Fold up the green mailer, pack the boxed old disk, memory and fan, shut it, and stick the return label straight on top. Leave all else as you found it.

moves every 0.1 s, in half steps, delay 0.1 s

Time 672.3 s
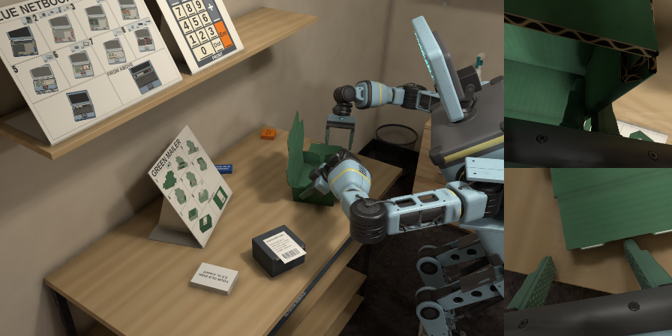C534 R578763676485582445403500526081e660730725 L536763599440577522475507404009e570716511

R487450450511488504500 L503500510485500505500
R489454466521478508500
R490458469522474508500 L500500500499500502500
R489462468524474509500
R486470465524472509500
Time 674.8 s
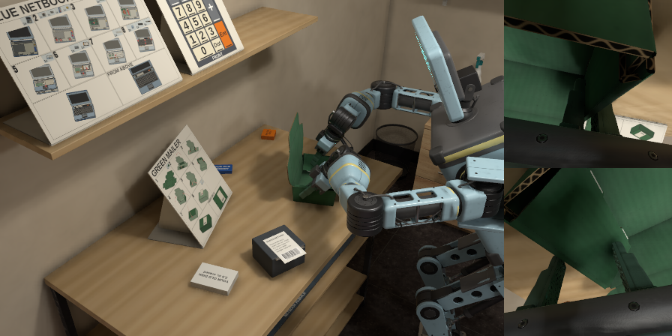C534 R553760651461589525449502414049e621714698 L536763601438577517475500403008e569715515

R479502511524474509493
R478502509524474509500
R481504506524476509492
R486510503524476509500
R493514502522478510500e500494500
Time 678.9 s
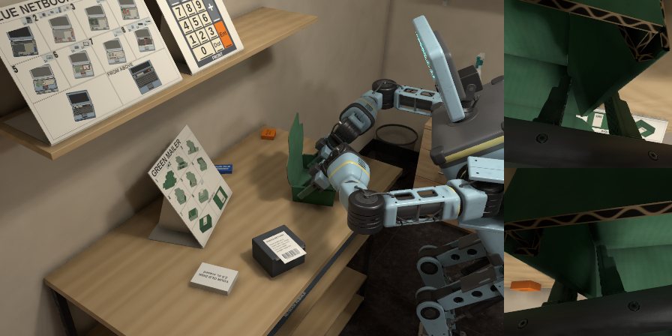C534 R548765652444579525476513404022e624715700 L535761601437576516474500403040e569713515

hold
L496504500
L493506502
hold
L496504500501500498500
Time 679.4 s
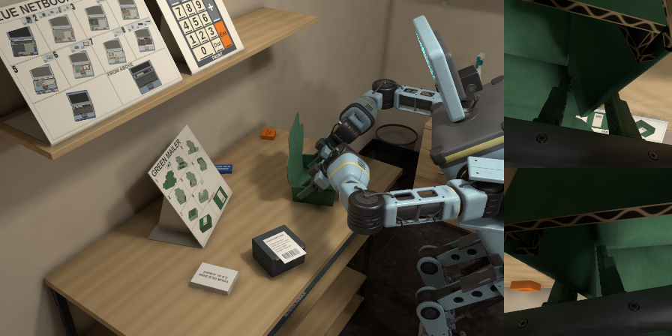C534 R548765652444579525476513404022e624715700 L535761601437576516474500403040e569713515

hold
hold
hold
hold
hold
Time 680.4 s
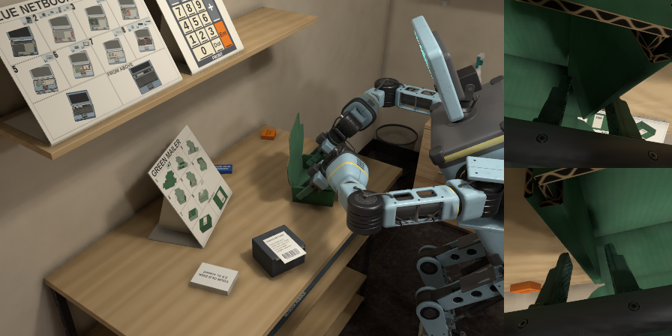C534 R547761652439577516475500403040e627715705 L534761601438577517474500403040e569713515

hold
R500500500
hold
hold
hold
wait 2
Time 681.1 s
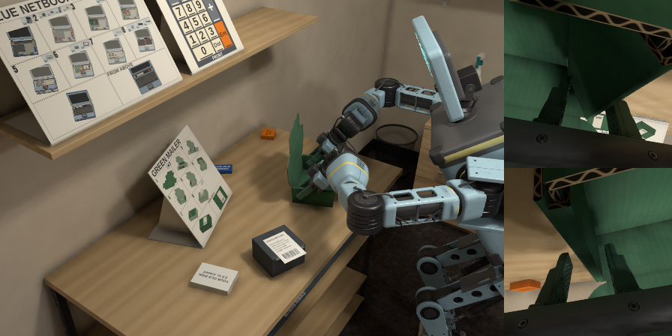C534 R547761652438577516475500403040e627716705 L534761601438577517474500403040e569713515

L502500501
hold
L503500499
hold
hold
L498502499486500503500
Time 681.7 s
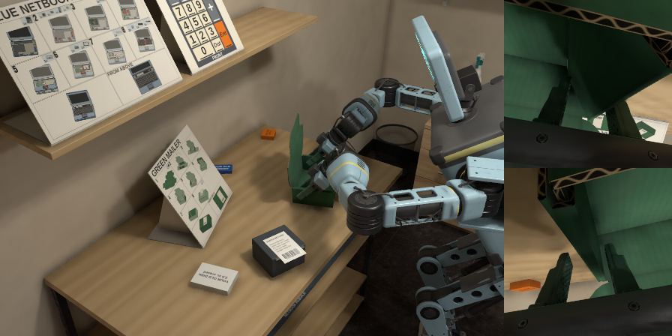C534 R547761652438577516475500403040e627716705 L535761601438577517474500403040e569713515

L499506497474500507500
L500506500469500510500
L499504497471500508500
L501502498481500506500
L500502500
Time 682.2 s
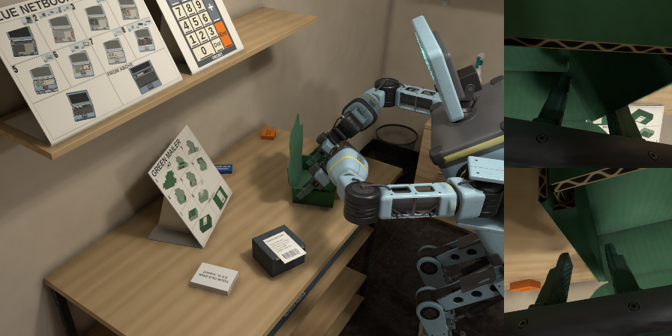C534 R547761652438577516475500403040e627716705 L535762600433575500475477406040e568711525

hold
L500500500500500500490
L500500500500500500490
L500502500501500498490
L500502500500500500490
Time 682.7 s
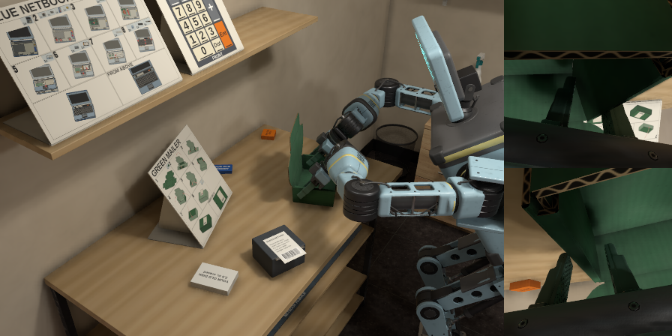C534 R547761652438577516475500403040e627716705 L535762601433574499475476406025e568711525

L500502500500500500490
L500502500500498500490
L498502499498498499491
L499504497496500500492
L499506497497500501492
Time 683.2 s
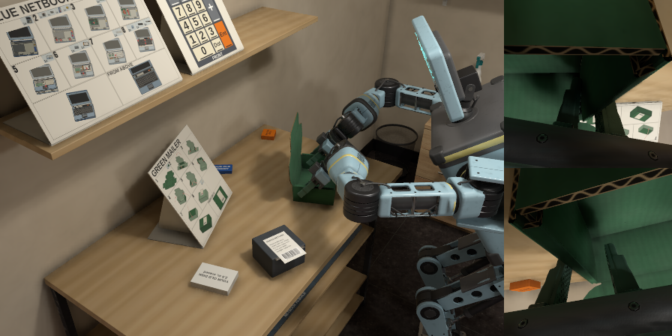C534 R547761652438577516475500403040e627716705 L535762601433575500475478406016e568711524

L498506499508500496500
L498504499517498494500
L500504500522498493493e503506465
L500502500522500493494
L500500500512500496495
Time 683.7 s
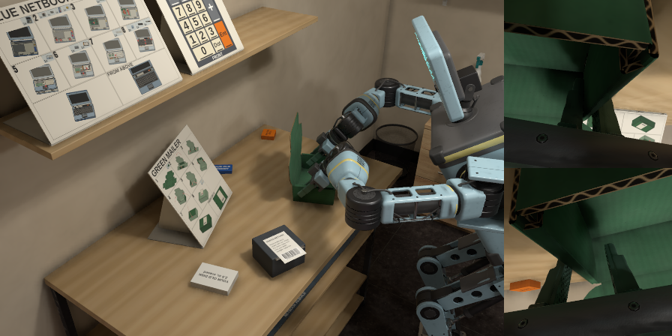C534 R547761652438577516475500403040e627716705 L535762601437576514474497403009e569713516

hold
hold
hold
L499506497485500505510
L498512495474500507504
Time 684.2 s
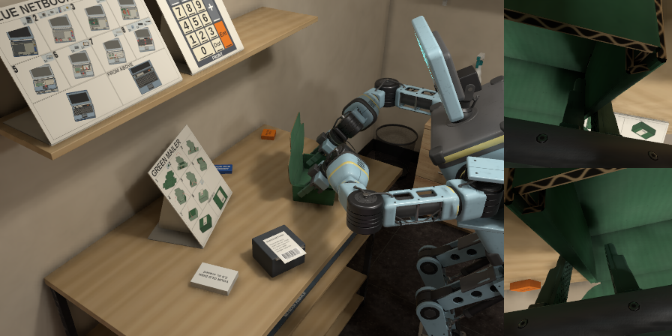C534 R547761652438577516475500403040e627716705 L535762601438577516474499403009e569713517

L498518495477498504500
L498522495486498503500
L498526495
L497530497
L497534497
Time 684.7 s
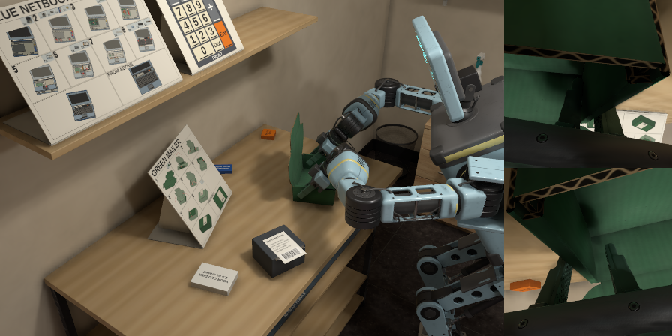C534 R547760652438576516475500403040e627716705 L535763601435576508474488404014e569713520

L497538497496498500508
L497538497
L497540497
L494538498
R497502501 L494536498498500510500
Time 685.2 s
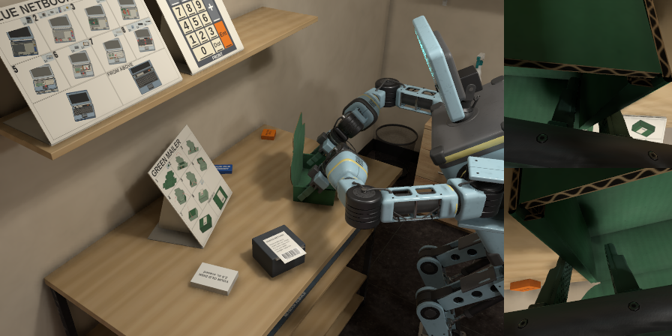C534 R548760652438576516475500403040e627716705 L535765601439579507474488404022e569713521

hold
hold
L492502499515498510518
L492476499528498506500
L493472497522498508500
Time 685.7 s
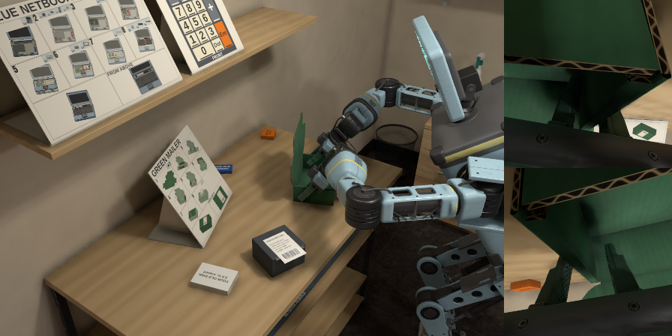C534 R547761652438577516475500403040e627716705 L535764601441580511474494404031e569713517

L498482499
hold
L497500501501500503500
hold
L501500498
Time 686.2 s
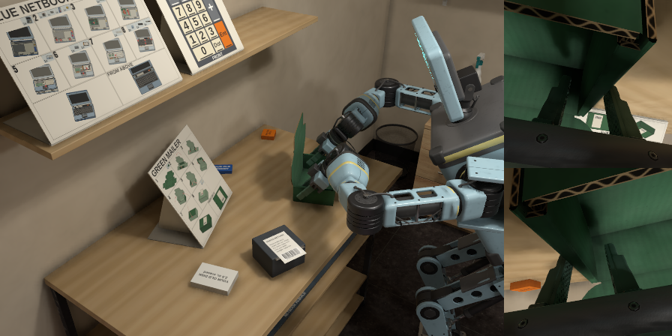C534 R547761652438577516475500403040e627716705 L534761601438577516474500403040e569713515

hold
L500500500
hold
R500502500503500499500
R500510500515500495500
R500516500526500493500
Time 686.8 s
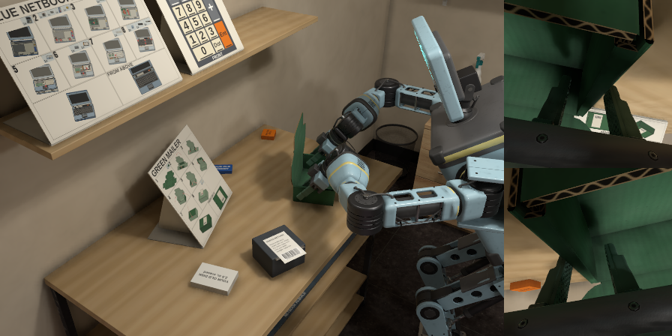C534 R547761652438577518475502403040e626715704 L535761601438577516474500403040e569713515

R498518499519500494500
R500520500
R502522501
R502528501
R500534500501500503500
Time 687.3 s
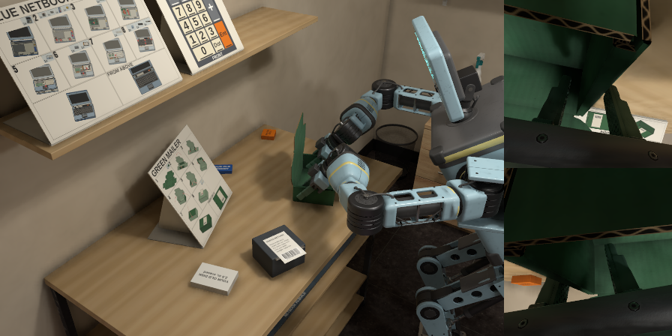C534 R547764652442577526475514404040e624716700 L535761600438577516475500403040e569713515

R499538502
R499538502
hold
hold
hold
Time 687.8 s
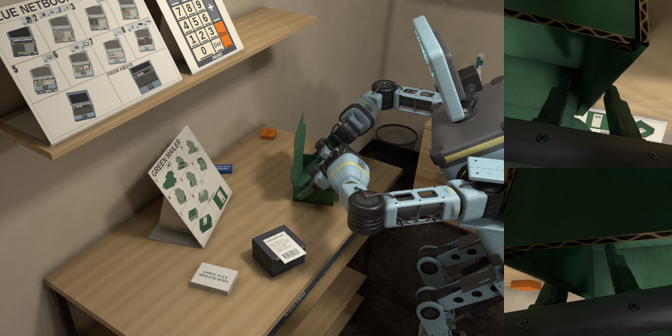C534 R548765652444579525476514404040e623716700 L535761600438577516475500403040e569713515

hold
R497500503488502515500e518502522
R499470504476502519500
R498466506484502520500
R499480502
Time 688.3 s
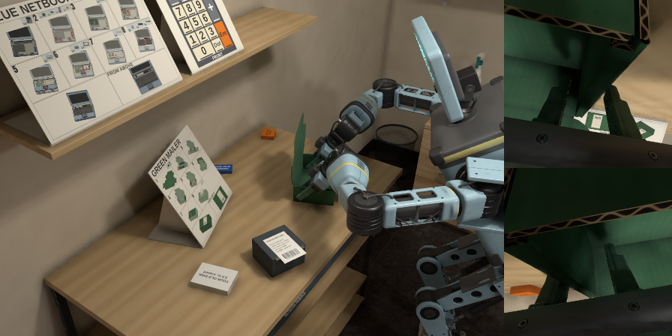C534 R547762652441579517474502403040e627715705 L534761601438577516474500403040e569714515

hold
hold
R498500499499500502500
hold
R503484499 L503484499
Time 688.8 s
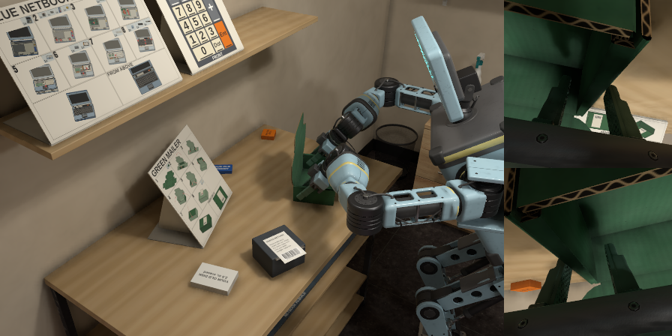C534 R547761652438577517474500403040e627715705 L535761601438577516475500403040e569713515

R509456499 L508456496
R513434499 L512434496e501460496
R514428497 L516428497
R530436488 L510444474507486494500
R560448478498498499500 L497472433515460484500
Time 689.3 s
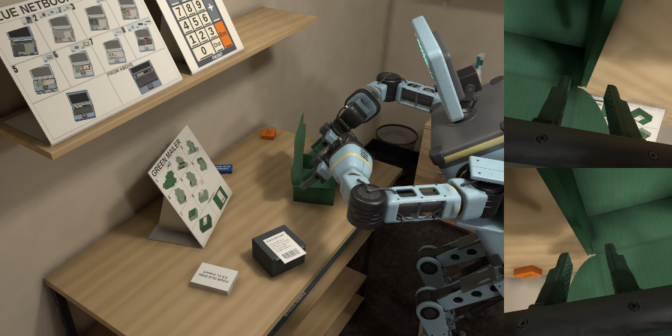C534 R550747651438576517474500403040e628707706 L537747599438577516476501403040e570705512

R580456468 L491490405520444480500
R587456467501500498500 L492494397523438479500
R567468474503502499500 L492494397523438479500e520504435
R533484487e500480496 L492494397523436479500e523498438
L491494400523436479500
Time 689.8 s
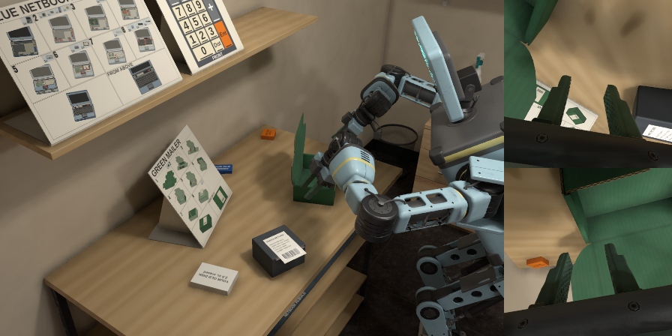C534 R569736644437576516475500403040e630701707 L535744573449586502530520407040e575707495

L491494400522438481500
L492494401522438481500
L493492399524436481500
L493494399524436481500
L493494399522438481500e540500445
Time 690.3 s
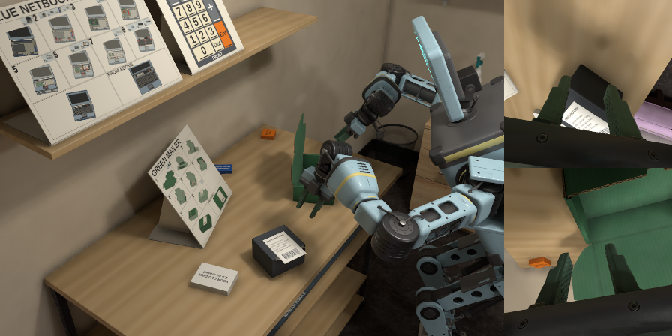C534 R569735644438576516474500403040e630701707 L533742546467594496581526447040e584709479

L492492401522438481500e541498449
L492490403523438483500e541498453
L492490403523438483500
L490492402524438481500
L490492402524438481500
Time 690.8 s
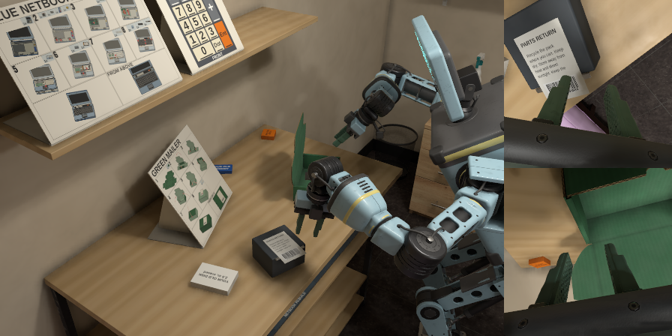C534 R569735644438577516474500403040e630701707 L531739519484599504599516507040e595708467

L491490400526436482500
L493492423520452486500
L498498465509478493500
hold
L499500502
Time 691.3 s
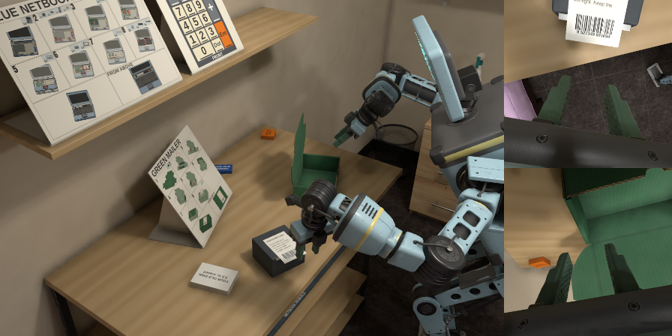C534 R569736644438577516474500403040e630701707 L530738501492598516588499547040e600709462

hold
B504503498
B514509491
B526516483
B532520480
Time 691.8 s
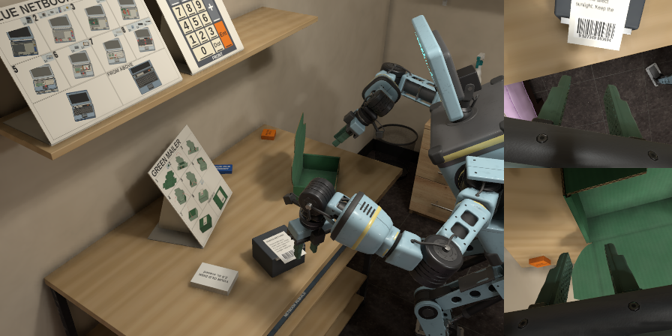C534 R567735645438576518473500404040e627701707 L525737502492598516589500545040e591709463

B529519482
B518512489
hold
hold
hold
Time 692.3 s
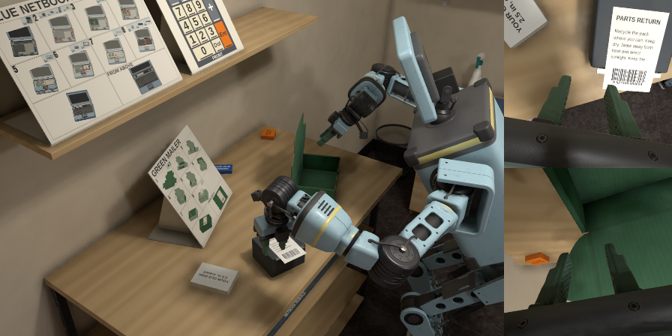C534 R557736647439577520468500405040e622701706 L508738506493598516591500541040e577709464

hold
hold
hold
hold
hold
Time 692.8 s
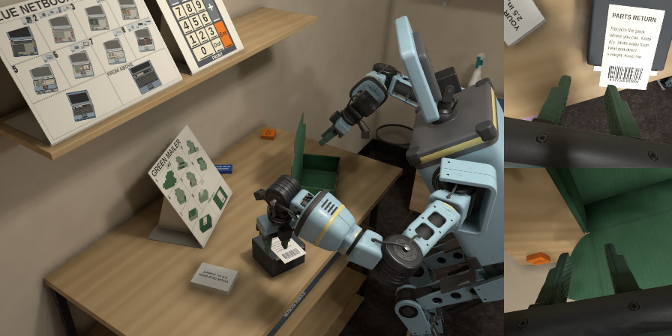C534 R557736647439577520468500405040e622701706 L509738506493598516591500541040e577709464

hold
R514500537 L451520499505470504529
R527500576501500498500 L404538498511442506540
R529502592 L387550500512432509540
R531502589 L387554500510430512540
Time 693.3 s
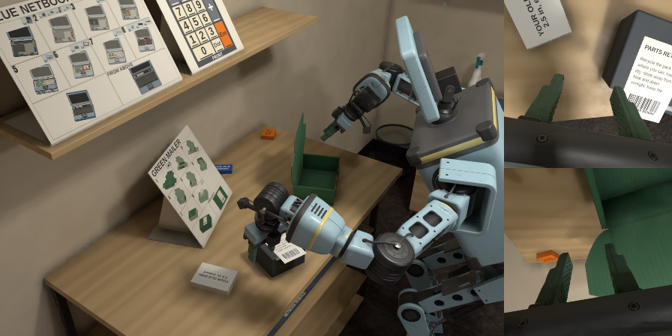C534 R561736660439577520469500405040e633702715 L493744506484597518572499569070e571711470

R532500587 L396564499510428514540
R531498589 L413566499507434515500e475516531
R531500589 L449542500504460512500e487512517
R529500581499500502500 L481514499502484505500e495508507
R518498549 Le500500500
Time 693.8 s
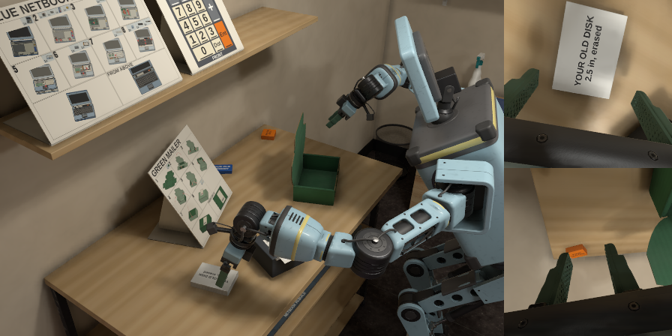C534 R570736684439577520469500405040e658706725 L475757506468594512535499594110e565715477

R506500517 L500500500499500502500
hold
hold
L474516505
L450532513
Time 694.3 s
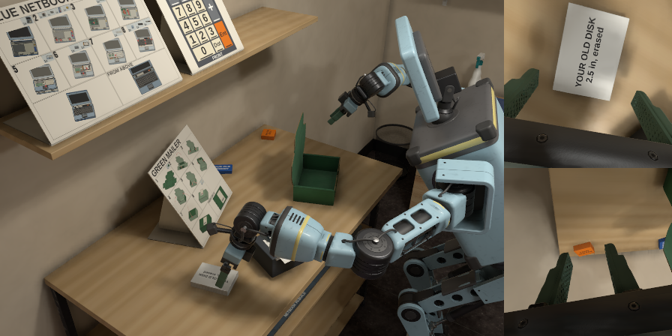C534 R571735686439576520469500405040e661706726 L473758506468594512535500594110e564715479

L449540515
L462538509
L476536506
L485532505
L492520504
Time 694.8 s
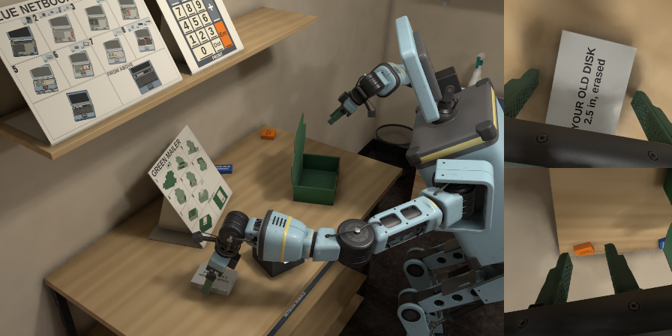C534 R571736686439577520469500405040e661706726 L464768509468594512535500594110e558718491

hold
hold
L500502500500500500460
L498502499500500500460
L498500499500500500460
L500500496500498500460
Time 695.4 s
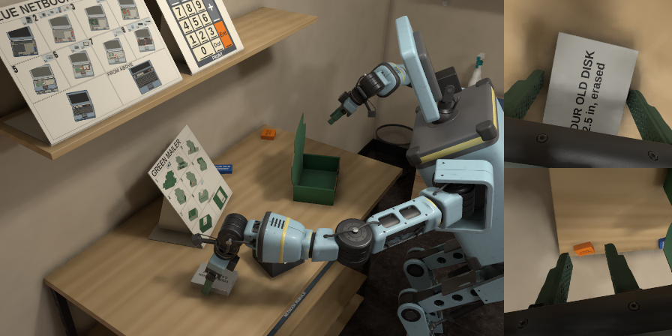C534 R571736686439577520469500405040e661706726 L463769509468594512535500594084e557719491

L501500498500498500490
L500500500500500500490
L499500502500500500490
hold
hold
hold
